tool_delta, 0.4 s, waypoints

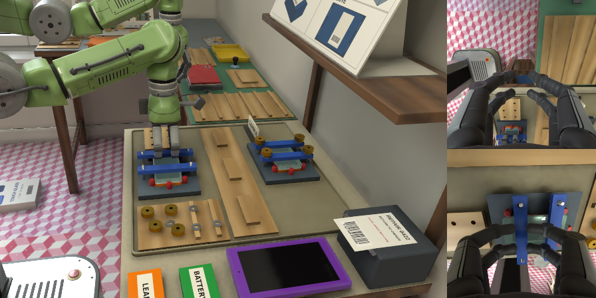R -110 467 736, 1 100 -6, 20 -6 -98, 14, tips 18 -15 130, 18 15 130, -18 15 130, -18 -15 130. L -129 391 1037, 0 100 0, 99 0 17, 21, tips 19 19 147, 18 -18 146, -18 -18 146, -18 18 146. Base. Camera 512, 3 52 85, 100 -5 0

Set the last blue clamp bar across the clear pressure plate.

R500500503500500500486t500503499i500496498m500496498r500505497 L500500500t500500500i500500500m500500500r500500500 B500500500
